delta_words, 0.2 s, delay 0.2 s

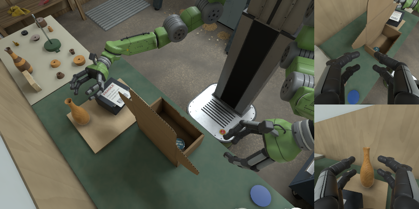R -327 611 432, -38 -3 -93, -93 0 38, 53, tips 18 -34 147, 18 34 146, -18 34 147, -18 -34 146. L 172 499 160, -66 75 10, 15 0 99, 32, tips 18 24 146, 18 -24 146, -18 -24 146, -18 24 146. Base. Camera 1610, -4 86 51, 100 5 0

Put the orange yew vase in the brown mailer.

R left 16 up 1 near 41 tipaway 0 close 13t500507500i500493500m500493500r500506500 L down 1 open 1t500500500i500500500m500500500r500500500 B500500500
